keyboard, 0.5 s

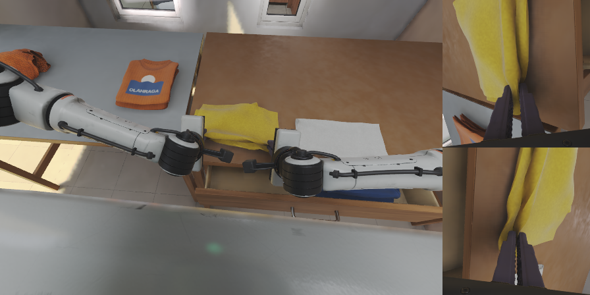R 154 498 294, 6 74 67, 6 -67 74, 4. L -59 494 331, 6 74 67, -6 67 -74, 11. Base. Head 6 60. Camera 671, 0 87 50, 100 0 0

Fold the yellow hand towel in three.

R> x4 L> x5 B -80 0 0.7
